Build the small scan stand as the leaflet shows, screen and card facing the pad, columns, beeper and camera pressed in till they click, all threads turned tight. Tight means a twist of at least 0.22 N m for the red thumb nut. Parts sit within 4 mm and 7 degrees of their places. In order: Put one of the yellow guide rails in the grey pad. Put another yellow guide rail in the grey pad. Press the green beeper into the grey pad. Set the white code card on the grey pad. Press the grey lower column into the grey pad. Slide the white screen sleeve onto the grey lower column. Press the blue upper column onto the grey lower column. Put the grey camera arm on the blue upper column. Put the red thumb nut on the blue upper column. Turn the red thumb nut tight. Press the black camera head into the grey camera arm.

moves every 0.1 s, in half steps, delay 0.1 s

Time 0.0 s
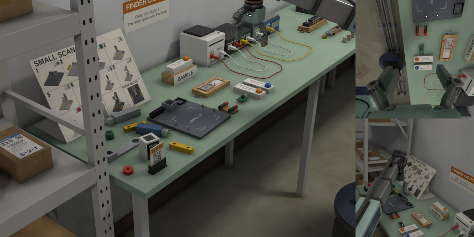C529 R568669692500600500423500563096e591621693

hold
R500496500
R500484500e500484500
R500466500e500466500
R500448500e500448500
R500436500e500436497
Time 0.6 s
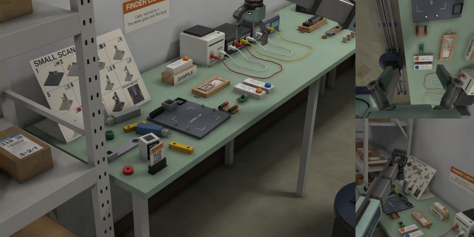C529 R568666692500600500423500563096e591619693

R500434500e500434500
R500436500e500436500
R500440500e500440500
R500442500e500442500
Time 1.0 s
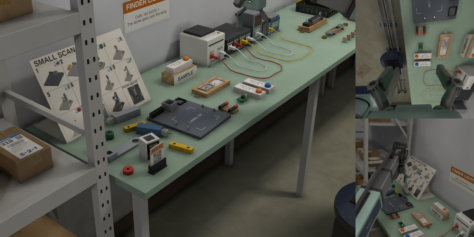C529 R568657692500600500423500563096e591608693

R500442500e500442500
R500450500e500448500
R500464500e503460500
hold
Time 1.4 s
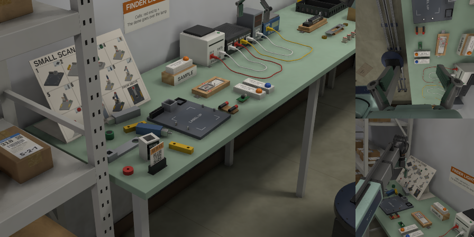C529 R568646692500600500423500563096e591598693

hold
hold
hold
B501500500
B506500500
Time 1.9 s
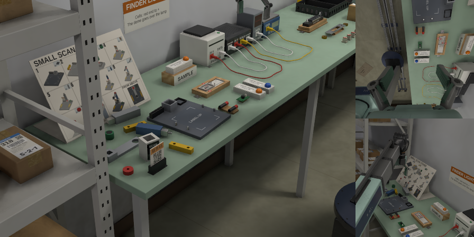C529 R568644692500600500423500563096e591596693

B515500500
B525500500
B535500500
B543500500
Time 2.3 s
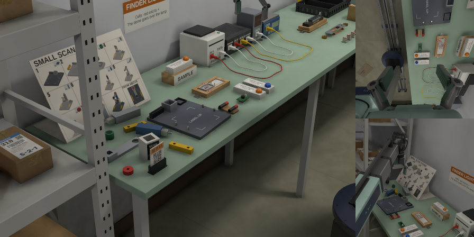C529 R565644688500600500423500563096e588596689

B550500500
B556500500
B562499500
B567499499
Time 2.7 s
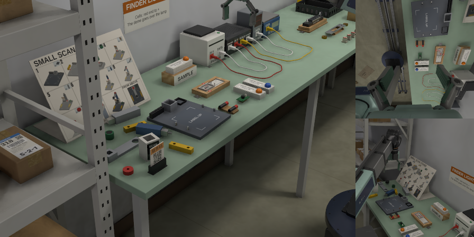C529 R552644672500600500423500563096e575596674

B570500499
B572500500
B573500500
B573500500
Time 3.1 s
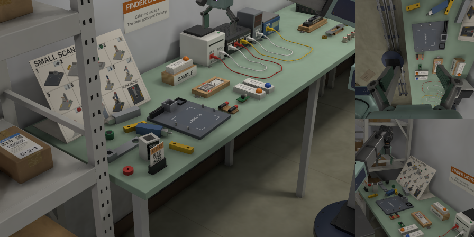C529 R534644650500600500423500564096e557596652

B571500500
B568500500
B564500500
B560500500
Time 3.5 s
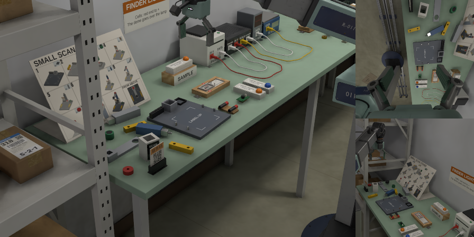C529 R515644627500600500423500564096e538596629

B554500500
B547500499
B538500499
B530500500
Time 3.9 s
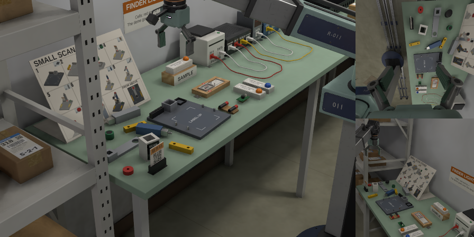C529 R501644611500600500423500564096e523596611

B521500500
B512500500
hold
hold
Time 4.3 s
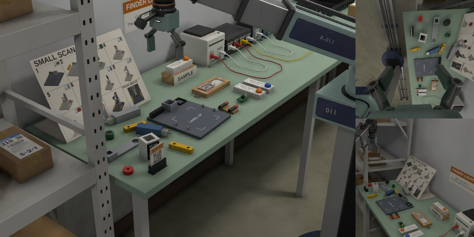C529 R494644602500600500423500564096e517596604

hold
hold
hold
R504518505500512500495
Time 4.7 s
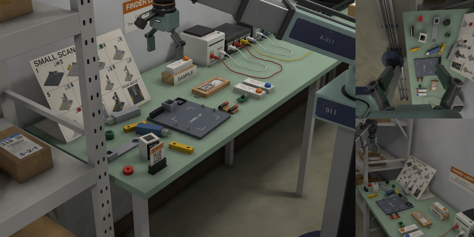C529 R494644602500600500423500564096e517596604

R509538512500526500485
R516570522500546500500
R521592529500562500476
R524610534500574500500
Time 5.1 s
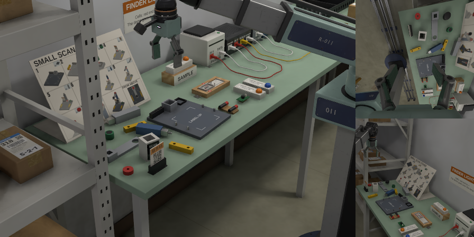C529 R496651604500600500434500575075e519600605

R525616537500580500490
R526618538500580500500
R526620538500580500489
R526620538500582500500
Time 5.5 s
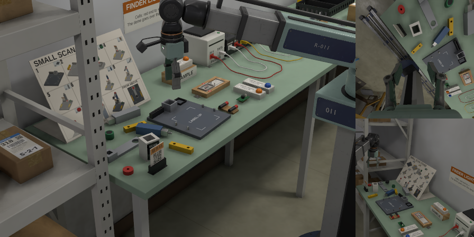C529 R500670610500600500473500596057e523617610

R526618538500582500490
R524610534500580500500
R523600533502576501496
R518588526502564501500
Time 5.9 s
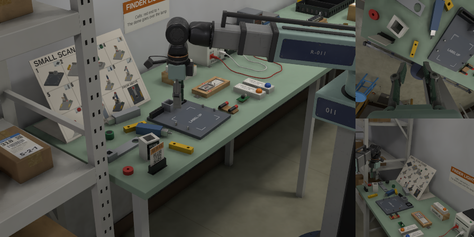C529 R504690617500600499520500598037e528633615

R514576521500550500500
R511564516500532500500
R507554510
R506536505
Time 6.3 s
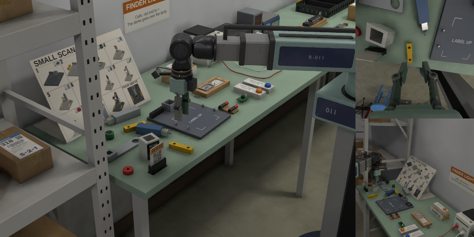C529 R506702620500600500546500589036e531645619

R502518501
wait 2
R500500500
hold
R500508497
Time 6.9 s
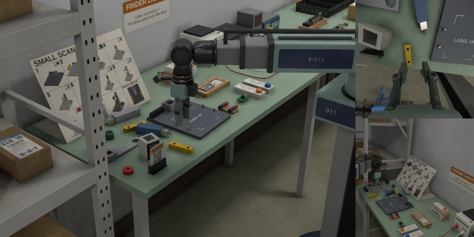C529 R507706620500600500547500588036e531649619

R499524489
R495542481
R494560472
R492564471
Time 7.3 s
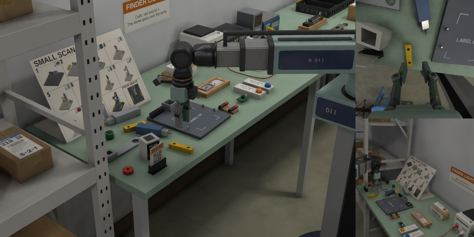C529 R506708620500600500547500588036e531651618

R492560474
R495544481500502500500
R497524488
hold
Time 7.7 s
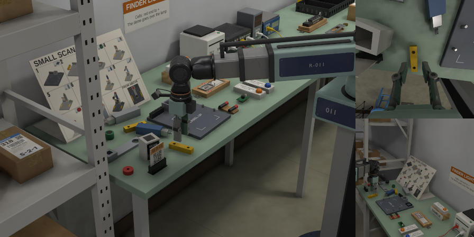C529 R505719615500600500547500588036e530659614

hold
hold
R499510502
R500520503
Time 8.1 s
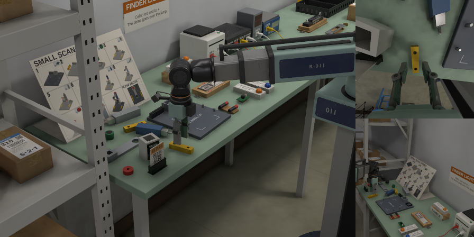C529 R505720614500600500548500588036e530660614

R500536503499498502500
R500542503
R500542503
R499532502
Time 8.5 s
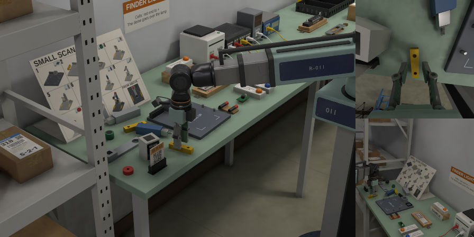C529 R505726614500600500547500588036e530664614

R500520500
hold
hold
R500500500500500500464
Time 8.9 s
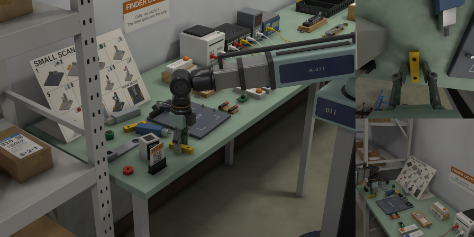C529 R505729614500600500547501588036e530668614

hold
hold
hold
hold
hold
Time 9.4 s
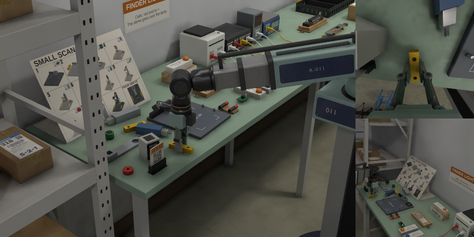C529 R505729614500600500547501588019e530668614

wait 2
R500480500
R501458506
R501440521500504500500
R501440544500506500500
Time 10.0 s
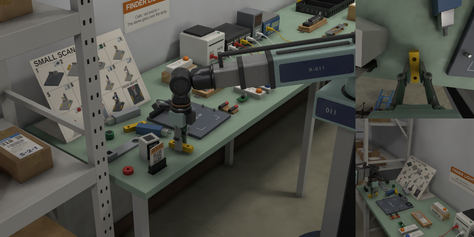C529 R505726615500600500547501588019e530666614

R502452580500510500500
R501470610500514500500
R504484629500518500500
R504494629500520500500
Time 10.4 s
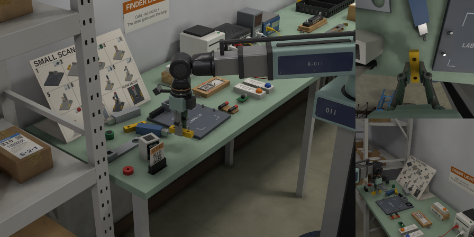C529 R505718625499600499551501586019e530658623

R503506604
R501518574
R499520540
hold
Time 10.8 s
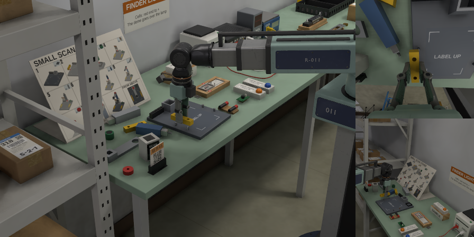C529 R506718643499600499558502581019e530659639

hold
hold
hold
R501508498500502500500
R501514498
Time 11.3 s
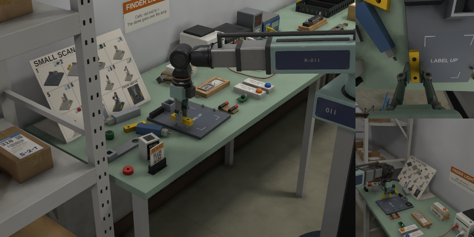C529 R506720646499600499558501581019e530660641

R501520498
R500520500
R500522500
R500522500
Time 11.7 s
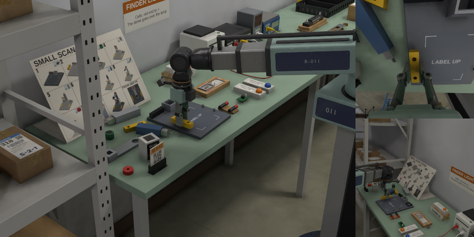C529 R506722646499600499559501581019e530662640

R500518500
hold
hold
hold
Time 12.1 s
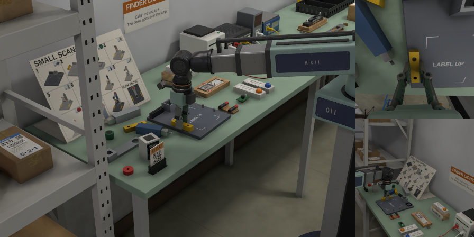C529 R506726646499600499559501581019e530665641

R500500500500500500511
hold
hold
hold
hold
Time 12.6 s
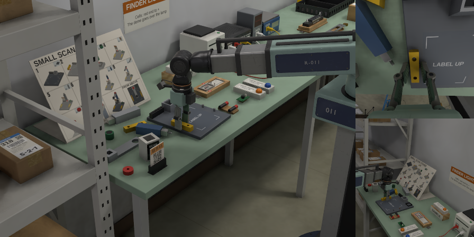C529 R506726646499600499559501581030e530665640

hold
R500488500
R500468500
R486448502500504500510
R465436503500510500500
R432448506500518500528
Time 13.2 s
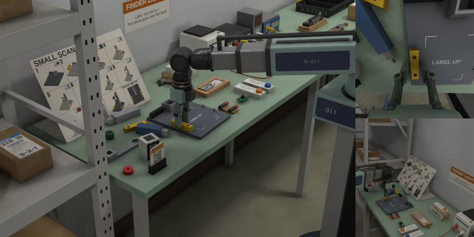C529 R505721646499600499559501580030e530661641

R400474509501526498500
R376498510501532498518
R363512513501536498500
R365518512500538500527
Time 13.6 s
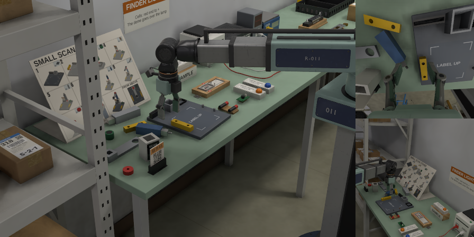C529 R494715647500600500568501574061e516657642

R375520512500540500500
R394524509499534502500
R424530507
R454530505
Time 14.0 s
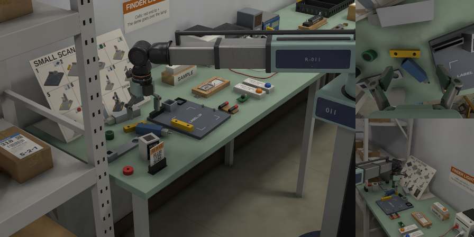C529 R472718649500600500582500557096e494659644

R478520503
hold
hold
hold
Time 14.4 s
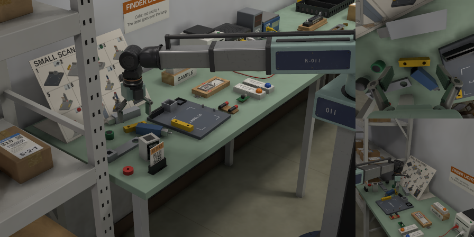C529 R464722650500600500585500552096e489663645

R500512500501500498500
R500522497
R500538497
R500544497
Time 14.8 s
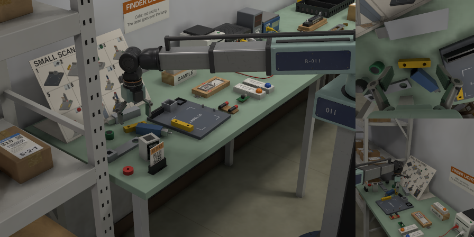C529 R464724649500600500585500552096e488664645

R500542500
R500534500
R500522500
hold
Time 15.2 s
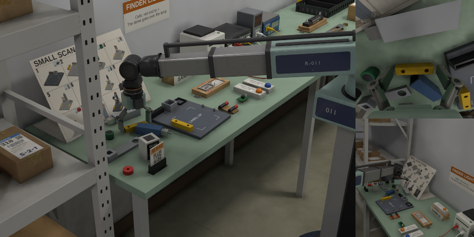C529 R464731649500600500585500552096e488670644

hold
R500500500500500500460
R500500500500500500460
R500500500500500500460
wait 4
R500500500500500500460
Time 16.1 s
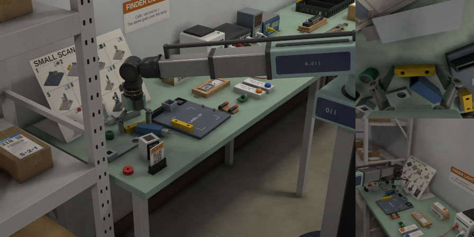C529 R464732649500600500585500552096e488671644

R500502500500500500490
R500500500500500500490
R500502500500500500490
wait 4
R500482500
R502462501
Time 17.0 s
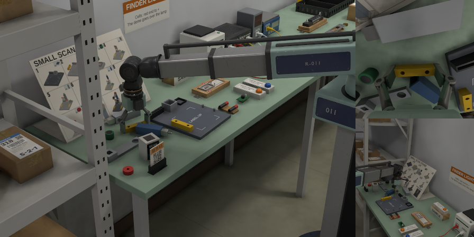C529 R464732649500600500585500552083e488671644

R515442507
R532438514500506500500
R557450524500526500500
R579462535500546500500
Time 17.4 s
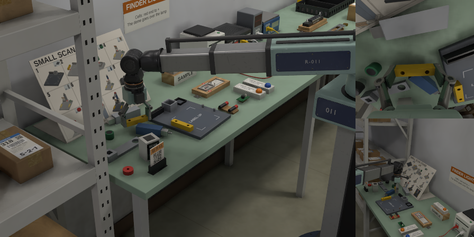C529 R466724650500600500586500552083e490665645

R601476545500560500500
R615480551500564500500
R623482554500564500500
R623482554500564500500
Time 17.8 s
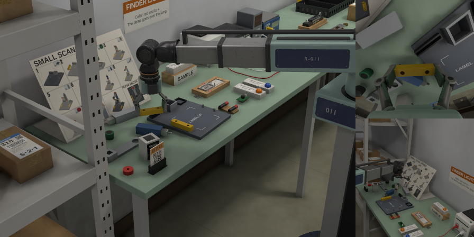C529 R481719657500600500597500525083e505660651

R624484555501564498500
R624484555501562498500
R624484555501562498500
R623482554501562498500
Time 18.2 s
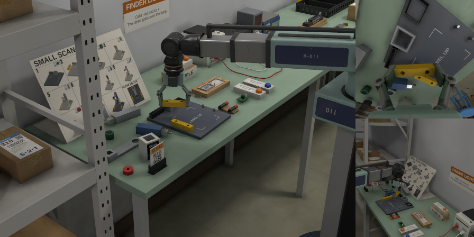C529 R499717665500600500600500493083e525657658

R615486551501566498500
R606492546500566500500
R589510538500552500500
R570528531500532500500
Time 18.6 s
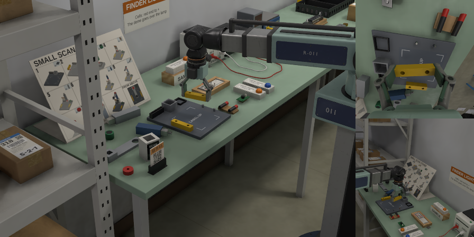C529 R521714675500600500588500453083e543655664

R545544520501516498500
R526550512501506498500
R511538506
hold
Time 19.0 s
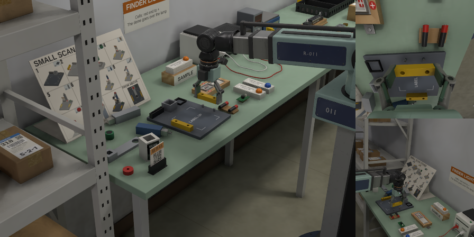C529 R530720679501600500580500440083e552660667

hold
hold
hold
R497508500
R497516500499498502500
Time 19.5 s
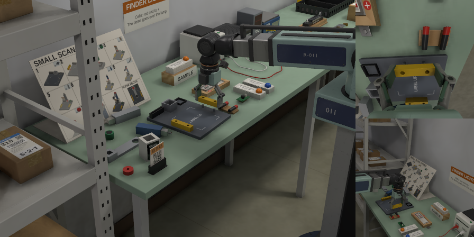C529 R531722679501600500580500440083e552662667

R497522500
R497522500
R500522500
R500522500
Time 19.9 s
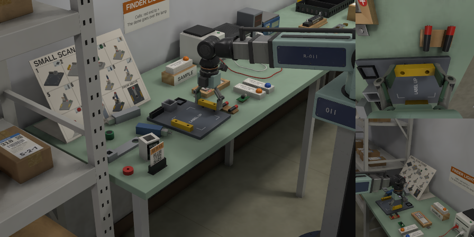C529 R530725679500600500581500441083e552664667

R498518499
R498510499
hold
hold
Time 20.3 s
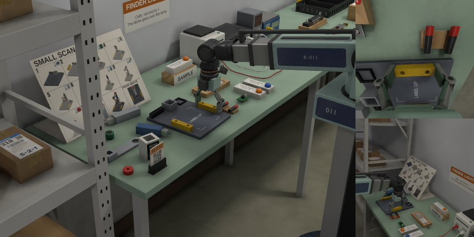C529 R530728680500600500580500441083e552667668

hold
R498500499500500500511
hold
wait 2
R500496500
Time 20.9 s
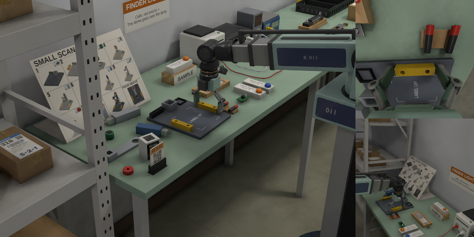C529 R530728679500600500580500441095e552667667

R500478500
R497456498500500500497
R481438488
R457432477500500500492
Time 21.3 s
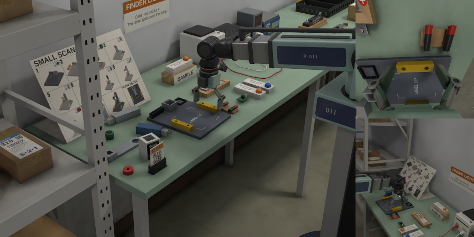C529 R530724679500600500580500441094e551664667

R426448461500502500500
R401470449500502500495
R385490439
R379496437500502500495
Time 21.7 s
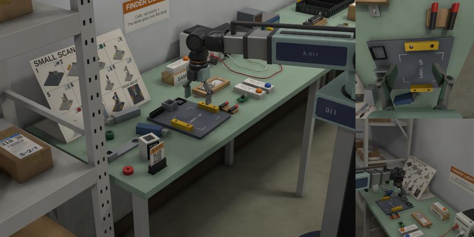C529 R518716673500600500580500440081e543657663

R378498436
R378498436499504502495
R378498436
R378498436499504502495
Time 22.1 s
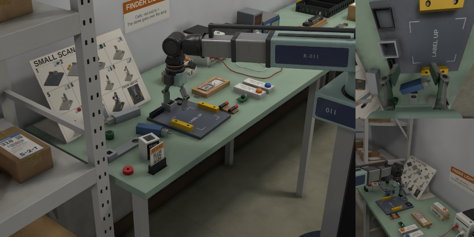C529 R498716662500600500579500439070e524657655

R378498436
R378498436500502500495
R379498437500502500500
R379498437500502500495
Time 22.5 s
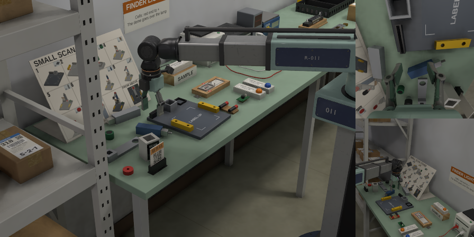C529 R480715653500600500578500438059e504657647

R378498436499502502500
R379498437499502502494
R384500441
R396504445500504500500
